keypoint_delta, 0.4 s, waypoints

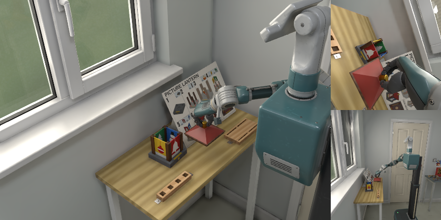R 124 1002 1335, 11 94 33, -94 0 33, 13, tips 15 32 124, 24 60 125, 6 59 125, -10 41 56, -22 41 51. Base. Camera 1192, -3 57 82, 100 5 0

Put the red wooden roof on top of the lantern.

R423482490486499505509500496t502517494i498491497m500492497r500501499l500500500 B500500500
